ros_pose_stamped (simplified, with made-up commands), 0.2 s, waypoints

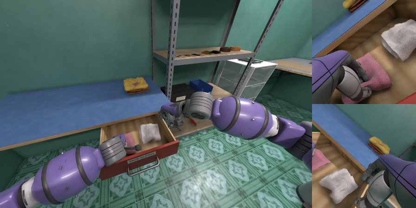R 538 -181 833, 17 5 -98, 94 29 18, 42, tips 15 19 124, 21 76 126, 4 75 125, -13 76 121. L 539 42 693, 6 0 -100, -100 -4 -6, 16, tips 15 -31 125, 21 -62 126, 4 -62 125, -13 -63 122. Base. Head -17 36. Camera 202 -26 1201, 78 -24 -58, -30 -95 0
right_pose: {position: {x: 0.5381, y: -0.1810, z: 0.8326}, orientation: {x: 0.590, y: 0.802, z: 0.072, w: 0.053}}
right_gripper: {position: 0.0415}
right_thumb: {thumb_x: 0.0147, thumb_y: 0.0187, thumb_z: 0.1241}
right_index: {index_x: 0.0209, index_y: 0.0756, index_z: 0.1255}
right_middle: {middle_x: 0.0043, middle_y: 0.0749, middle_z: 0.1254}
right_ring: {ring_x: -0.0128, ring_y: 0.0757, ring_z: 0.1213}
left_pose: {position: {x: 0.5388, y: 0.0421, z: 0.6931}, orientation: {x: -0.721, y: 0.693, z: -0.019, w: 0.020}}
left_gripper: {position: 0.0162}
left_thumb: {thumb_x: 0.0151, thumb_y: -0.0311, thumb_z: 0.1247}
left_index: {index_x: 0.0211, index_y: -0.0622, index_z: 0.1256}
left_middle: {middle_x: 0.0038, middle_y: -0.0623, middle_z: 0.1252}
left_ring: {ring_x: -0.0126, ring_y: -0.0630, ring_z: 0.1215}
base: {forward: 0.0000, left: 0.0000, turn_left: 0.000}
head: {pan: -0.301, tilt: 0.621}

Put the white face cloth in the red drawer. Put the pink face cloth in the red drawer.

right_pose: {position: {x: 0.5382, y: -0.1810, z: 0.8326}, orientation: {x: 0.590, y: 0.802, z: 0.072, w: 0.052}}
right_gripper: {position: 0.0416}
right_thumb: {thumb_x: 0.0148, thumb_y: 0.0188, thumb_z: 0.1241}
right_index: {index_x: 0.0209, index_y: 0.0757, index_z: 0.1255}
right_middle: {middle_x: 0.0043, middle_y: 0.0747, middle_z: 0.1253}
right_ring: {ring_x: -0.0127, ring_y: 0.0759, ring_z: 0.1213}
left_pose: {position: {x: 0.5386, y: 0.0422, z: 0.6941}, orientation: {x: -0.721, y: 0.693, z: -0.015, w: 0.019}}
left_gripper: {position: 0.0290}
left_thumb: {thumb_x: 0.0151, thumb_y: -0.0241, thumb_z: 0.1237}
left_index: {index_x: 0.0212, index_y: -0.0722, index_z: 0.1246}
left_middle: {middle_x: 0.0048, middle_y: -0.0713, middle_z: 0.1252}
left_ring: {ring_x: -0.0126, ring_y: -0.0730, ring_z: 0.1215}
base: {forward: 0.0001, left: 0.0002, turn_left: 0.000}
